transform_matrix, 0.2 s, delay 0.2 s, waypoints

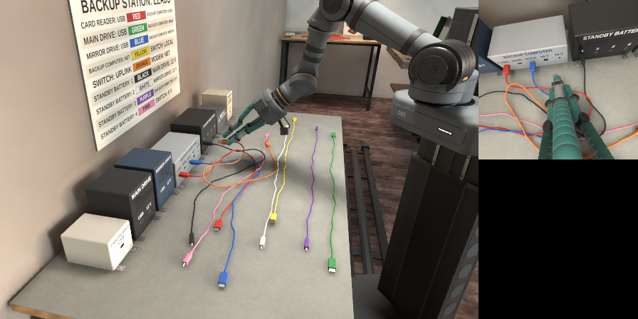R 512 -364 97, 65 -37 -67, -14 -92 37, 18. Base. Camera 900 618 552, -35 -82 -45, -92 39 1
matrix: 0.746 -0.141 0.650 0.512 0.146 -0.919 -0.366 -0.364 0.649 0.368 -0.666 0.097; gripper: 0.018
base: 0.000 0.000 0.000

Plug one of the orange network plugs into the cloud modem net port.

matrix: 0.763 -0.383 0.520 0.456 -0.062 -0.844 -0.532 -0.452 0.643 0.374 -0.668 0.098; gripper: 0.010
base: 0.000 -0.001 -0.001
